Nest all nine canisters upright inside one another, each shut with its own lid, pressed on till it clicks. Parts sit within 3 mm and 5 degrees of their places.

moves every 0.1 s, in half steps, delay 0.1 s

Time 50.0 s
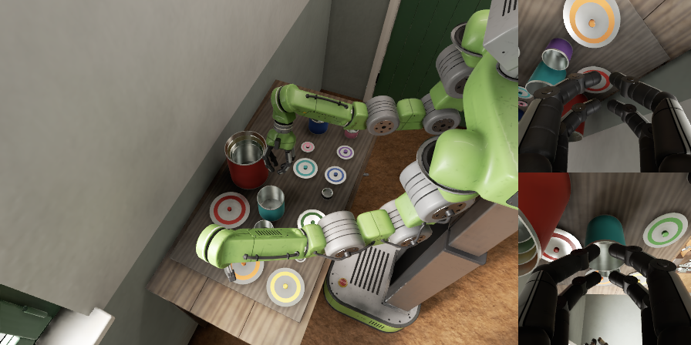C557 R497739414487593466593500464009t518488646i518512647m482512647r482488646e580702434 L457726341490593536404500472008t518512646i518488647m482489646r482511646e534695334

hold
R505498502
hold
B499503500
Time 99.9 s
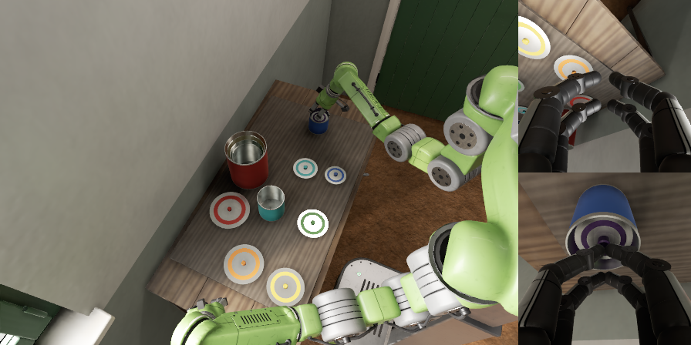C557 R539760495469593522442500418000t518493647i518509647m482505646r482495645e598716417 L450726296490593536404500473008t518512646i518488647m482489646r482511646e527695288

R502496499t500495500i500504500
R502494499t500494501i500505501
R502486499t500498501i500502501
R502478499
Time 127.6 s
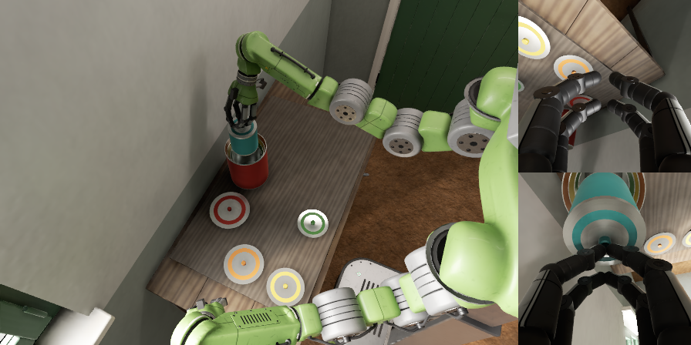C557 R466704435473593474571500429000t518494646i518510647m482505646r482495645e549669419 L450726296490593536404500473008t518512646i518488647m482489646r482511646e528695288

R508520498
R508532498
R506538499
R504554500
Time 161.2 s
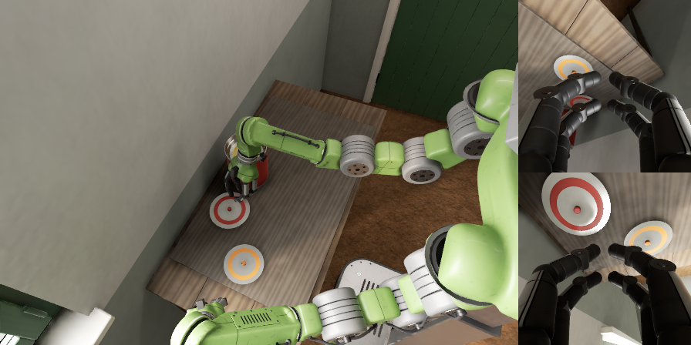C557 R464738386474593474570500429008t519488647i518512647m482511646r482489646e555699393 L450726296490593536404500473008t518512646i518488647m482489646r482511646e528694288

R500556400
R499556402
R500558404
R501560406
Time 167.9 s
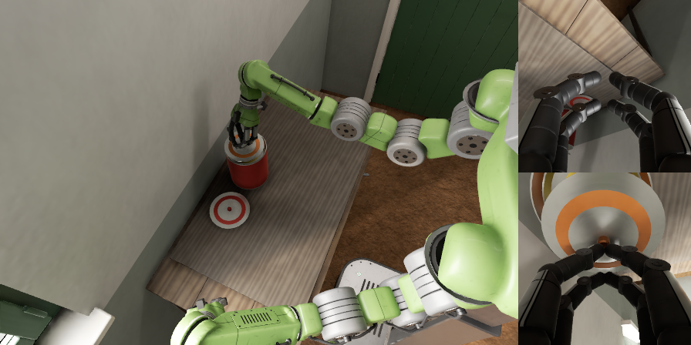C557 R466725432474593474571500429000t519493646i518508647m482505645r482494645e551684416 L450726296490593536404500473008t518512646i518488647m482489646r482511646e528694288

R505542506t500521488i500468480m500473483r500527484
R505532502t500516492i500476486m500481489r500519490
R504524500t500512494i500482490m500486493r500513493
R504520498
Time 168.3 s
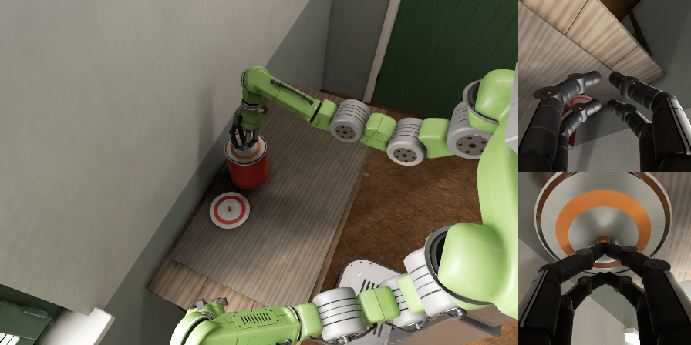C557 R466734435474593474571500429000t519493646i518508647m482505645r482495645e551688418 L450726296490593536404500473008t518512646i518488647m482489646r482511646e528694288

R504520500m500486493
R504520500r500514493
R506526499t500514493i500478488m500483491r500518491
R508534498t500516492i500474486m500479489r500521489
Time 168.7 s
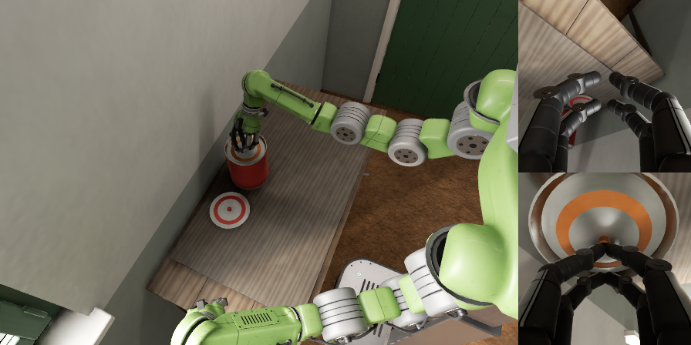C557 R466736435473593474570501429000t519493646i518509647m482505645r482494645e552690418 L450726296490593536404500473008t518512646i518488647m482489646r482511646e528694288

Rt500519490i500471483m500476486r500524486
R506534499t500521488i500468480m500473483r500527483
Rt500523486i500465477m500470480r500530480
Rt500524485i500464476m500469479r500531479
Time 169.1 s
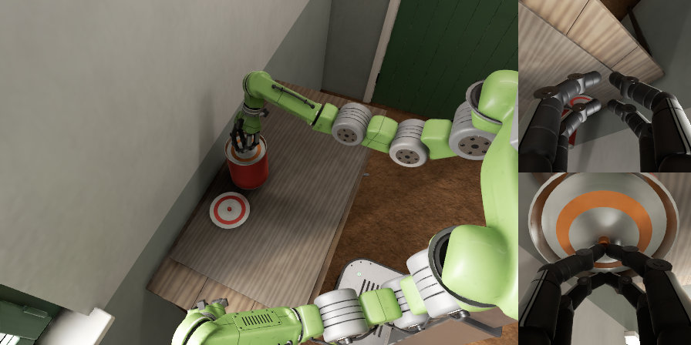C557 R466737435472593476570502429000t519493646i518509647m482505645r482495645e552691417 L450726296490593536404500473008t518512646i518488647m482489646r482511646e527694288

R506532499
R504522500
R505510502
R504502503
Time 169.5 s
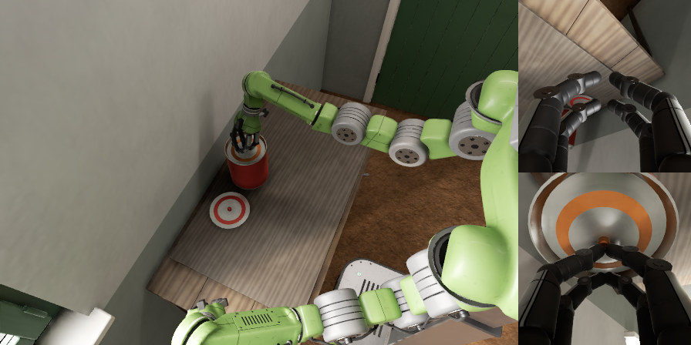C557 R466736435473593475570501429000t519493646i518509647m482505645r482495645e551690417 L450726296490593536404500473008t518512646i518488647m482489646r482511646e527694288

R504496503
hold
R506496499
Rt500522488i500467479m500472482r500528483
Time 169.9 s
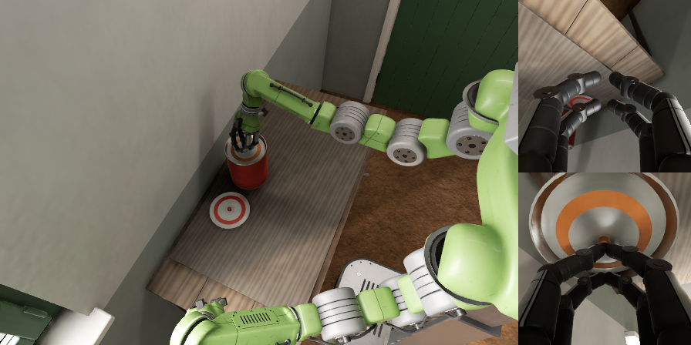C557 R466736435474593474570500429000t519493646i518509647m482505645r482495645e551689418 L450726296490593536404500473008t518512646i518488647m482489646r482511646e527694288

R504496500t500516492i500475486m500480489r500519489
Rt500511495i500481491m500487493r500513494
R504504500
R504512500m500486493
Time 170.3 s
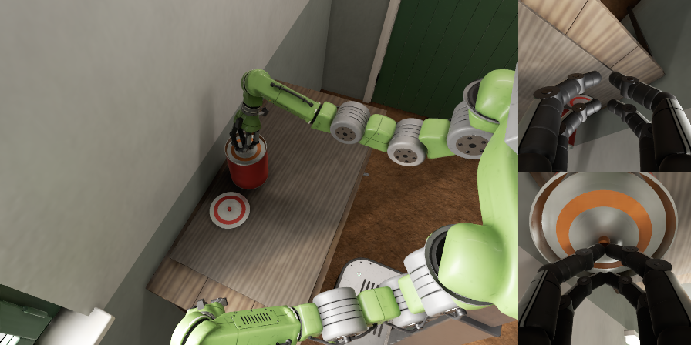C557 R466736435474593474570500429000t519493646i518509647m482505645r482495645e552689418 L450726296490593536404500473008t518512646i518488647m482489646r482511646e528694288

R506518499
R506526499t500514494i500478489m500482491r500517491
R506534499t500517492i500475486m500479488r500521488
R506538499t500519490i500471483m500476486r500524486
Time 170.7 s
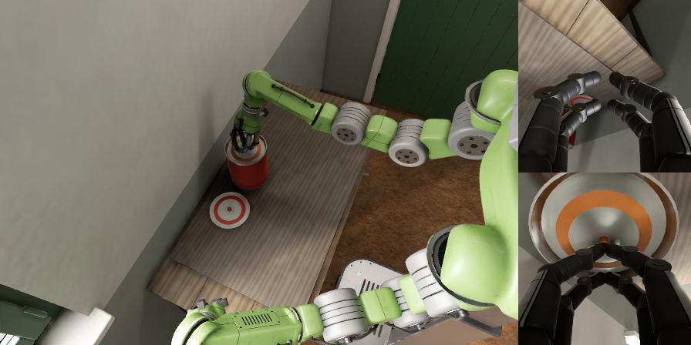C557 R466736435472593475570502429000t519493646i518509647m482505645r482495645e552690418 L451726296490593536404500473008t518512646i518488647m482489646r482511646e528694288

R506540499t500521488i500468480m500473483r500527483
Rt500523486i500465477m500470480r500529480
Rt500525485i500464476m500469479r500531479
hold
R506538499
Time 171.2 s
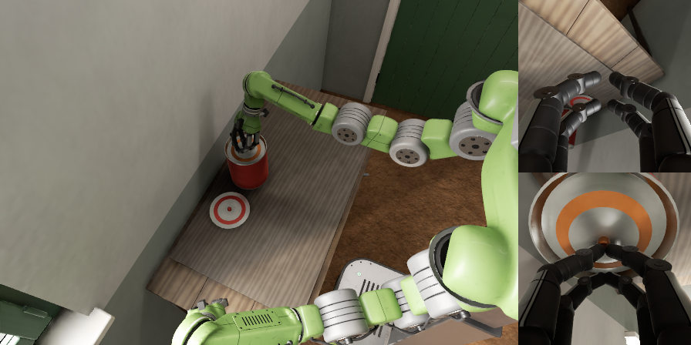C557 R466737435472593476570502429000t519493646i518509647m482505645r482495645e552690418 L451726296490593536404500473008t518512646i518488647m482489646r482511646e527694288

R506526499
R504514500
R504504503
R505496502
hold
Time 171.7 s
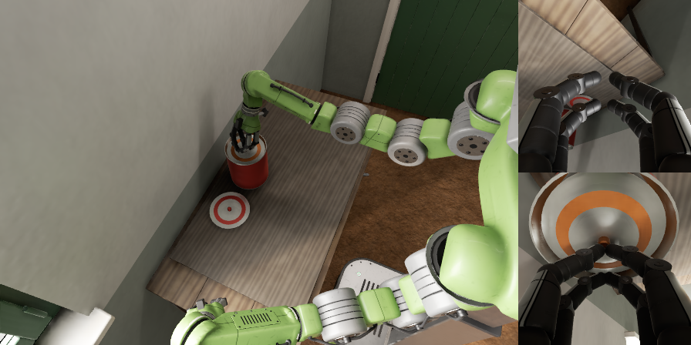C557 R466736435474593475570500429000t519493646i518509647m482505645r482495645e551689418 L450726296490593536404500473008t518512646i518488647m482489646r482511646e527694288

R504496500
Rt500519490i500471482m500476485r500523486
Rt500513494i500479489m500484492r500515492
Rt500511495i500481491m500486493r500513494
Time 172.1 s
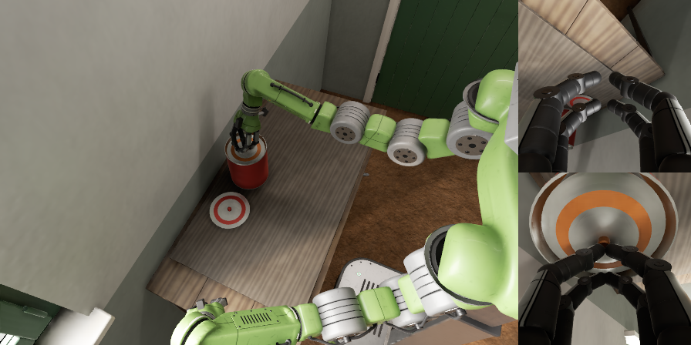C557 R466736435474593474570500429000t519493646i518509647m482505645r482495645e552689418 L450726296490593536404500473008t518512646i518488647m482489646r482511646e528694288

hold
R504502500
R504508500
R506514499
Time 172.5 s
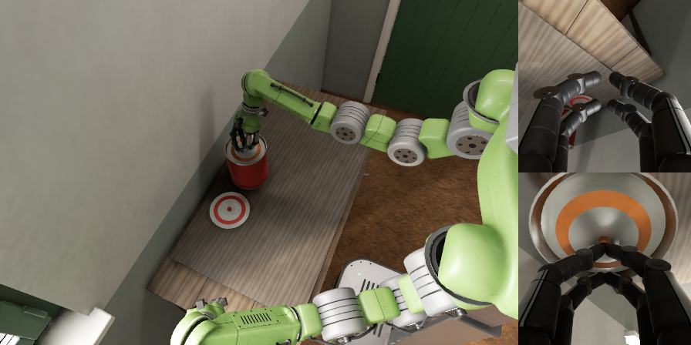C557 R466736435474593474570500429000t519493646i518508647m482505645r482494645e552690418 L450726296490593536404500473008t518512646i518488647m482489646r482511646e528694288

R506522499t500514493i500478488m500483491r500517491
R506530499t500517491i500475485m500479488r500521488
R506536499t500519490i500471483m500476486r500524486
R506540499t500521488i500468480m500473483r500527483
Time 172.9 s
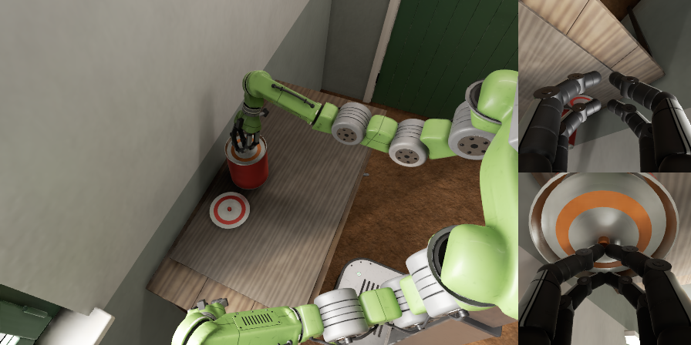C557 R466736435472593475570502429000t519493646i518509647m482505645r482495645e552690418 L451726296490593536404500473008t518512646i518488647m482489646r482511646e528694288

Rt500523486i500465477m500470480r500530480
Rt500525485i500464476m500469479r500531479
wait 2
R506526499
R504514500
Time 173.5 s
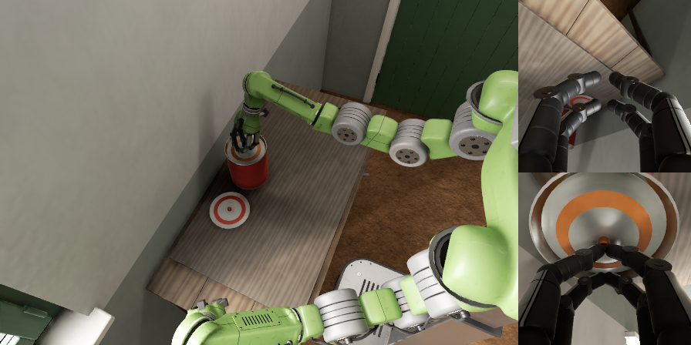C557 R466737435472593476570502429000t519493646i518509647m482505645r482495645e552690418 L451726296490593536404500474008t518512646i518488647m482489646r482511646e527694288

R503504501
R505496502
hold
R504496500
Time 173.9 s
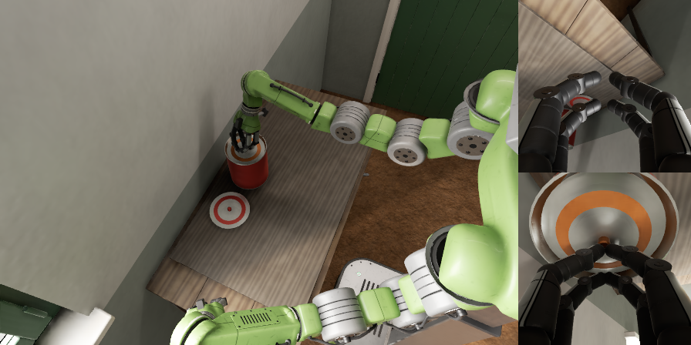C557 R466736435474593475570500429000t519493646i518509647m482505645r482495645e551689418 L450726296490593536404500473008t518512646i518488647m482489646r482511646e527694288

Rt500522488i500467479m500472482r500527483
Rt500516492i500475486m500480489r500519489
Rt500511495i500481491m500486493r500513494
hold
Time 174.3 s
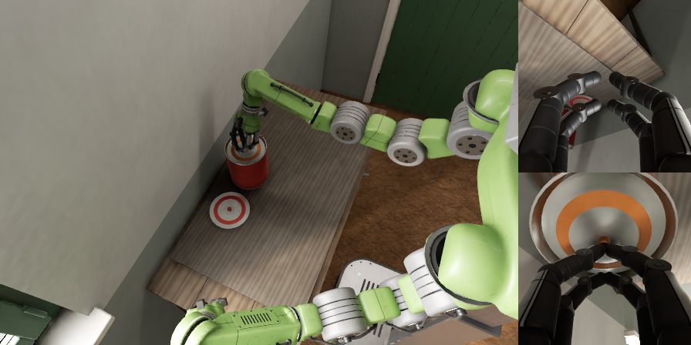C557 R466736435474593474570500429000t519493646i518509647m482505645r482495645e552689418 L450726296490593536404500473008t518512646i518488647m482489646r482511646e528694288

Rt500510495i500483492m500488494r500512494
R504502500t500504497i500491495m500495497r500505497
Rt500498500i500500499m500503501r500497501
Rt500495500i500504499m500506501r500494501
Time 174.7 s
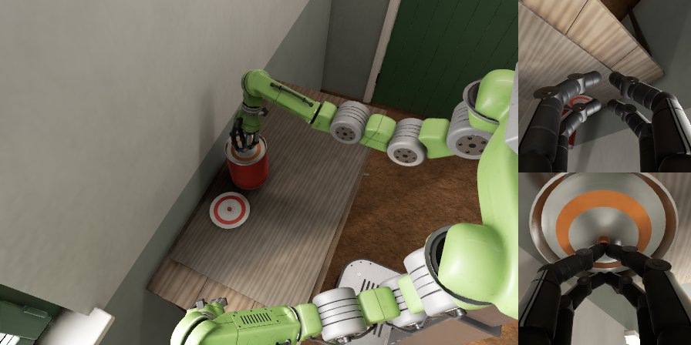C557 R466736435474593474570500429000t519493646i518508647m482506645r482494645e552689418 L450726296490593536404500473008t518512646i518488647m482489646r482511646e528694288

R504498500t500495501i500504500
R503496501
R503486501
R503470501
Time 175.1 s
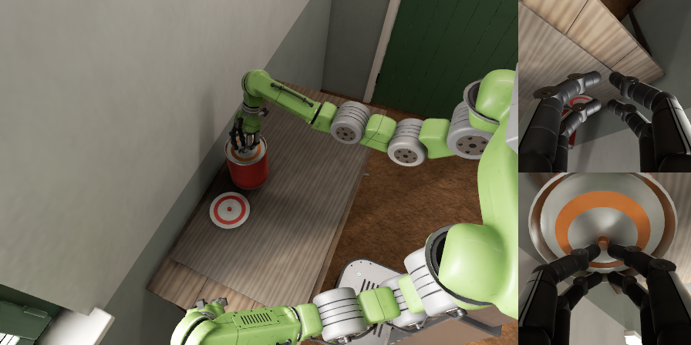C557 R466736435474593474570500429008t519488646i518511646m482511646r482489646e552689418 L450726296490593536404500473008t518512646i518488647m482489646r482511646e528694288

R500458491500502500500t500501500
R493452477500508500500
R482462455498514501500
R471476436500520500500
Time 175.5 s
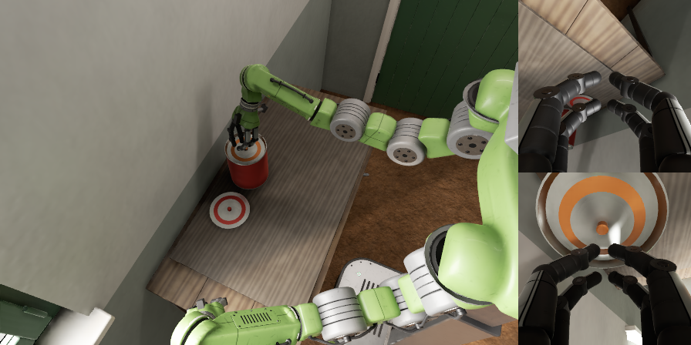C557 R465729433473593475569500427008t519488647i518512646m482512646r482489646e551686417 L450726296490593536404500473008t518512646i518488647m482489646r482511646e528694288

R463500420500522500500
R460520415500524500500
R463544420500526500500
R469562428500528500500
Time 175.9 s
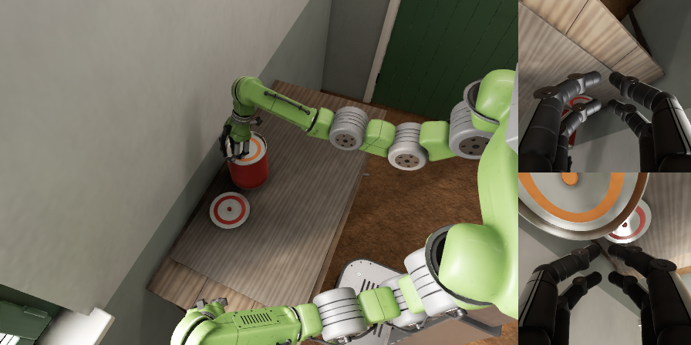C557 R457728418470593479557500418008t519489647i518512646m482512646r482488646e548686408 L450726296490593536404500473008t518512646i518488647m482489646r482511646e528694288

R476578438499528503500
R482588449499528503500
R485592456499528503500
R487594460501528502500
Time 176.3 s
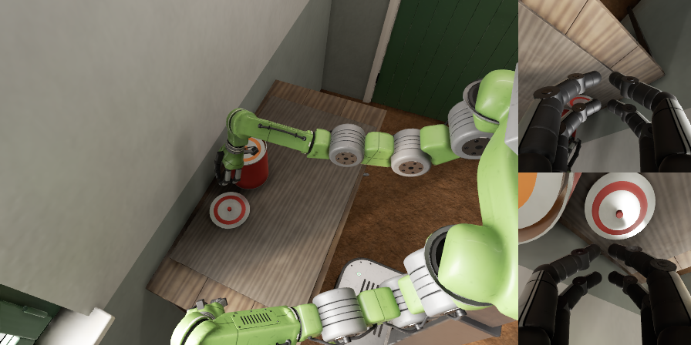C557 R451743405466593485539500408008t519489647i518512646m482512646r482488646e548694399 L450726296490593536404500473008t518512646i518488647m482489646r482511646e528694288

R489592463501524502500
R490582471500520500500
R495564480500516500500
R499544489501510502500
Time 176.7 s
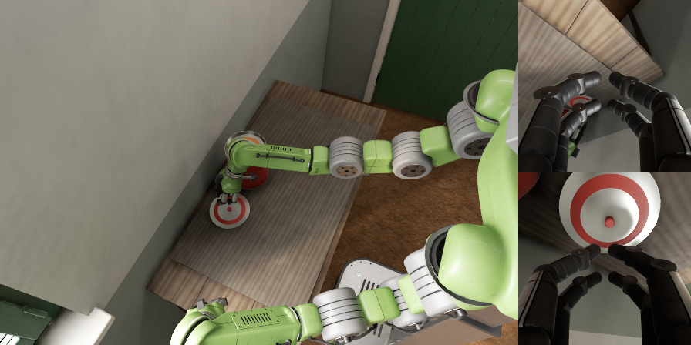C557 R447762397464593492523500403008t519489647i518512646m482512646r482488646e547700394 L450726296490593536404500473008t518512646i518488647m482489646r482511646e528694288

R503526496
R504510500
hold
hold
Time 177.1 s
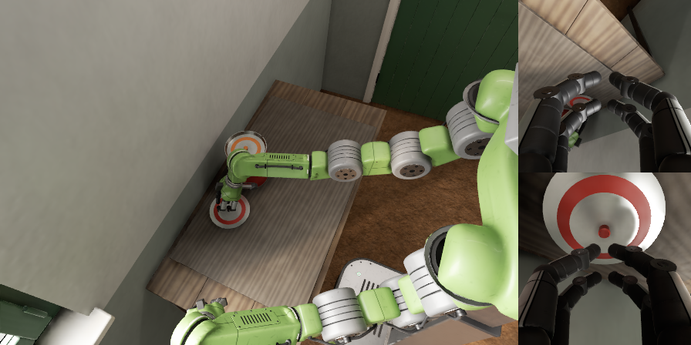C557 R447769396464593494518500402008t519489647i518512646m482512646r482488646e546701392 L450726296490593536404500473008t518512646i518488647m482489646r482511646e528694288

hold
R503510501
R504522500
R504526500
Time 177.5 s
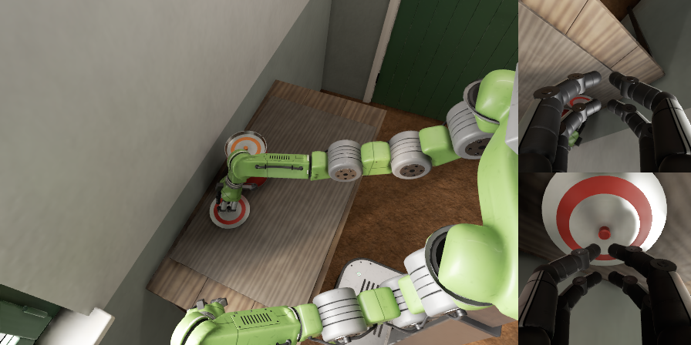C557 R446770396464593494518500402008t519489647i518512646m482512646r482488646e546702392 L450726296490593536404500473008t518512646i518488647m482489646r482511646e528694288

R504520500
R504512500
R504508500
hold
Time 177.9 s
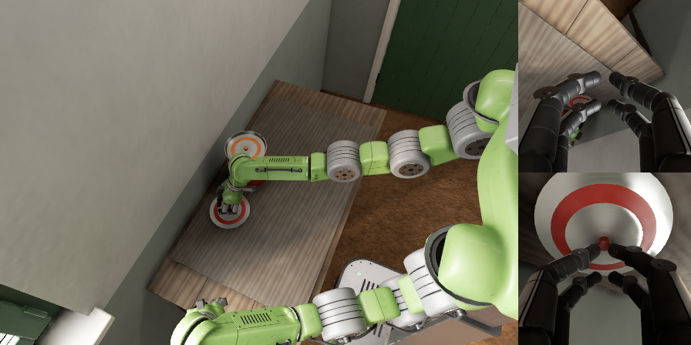C557 R447775396464593493518500402008t519489647i518512646m482512646r482488646e546702392 L450726296490593536404500473008t518512646i518488647m482489646r482511646e528694288

hold
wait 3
R507496501
hold
hold
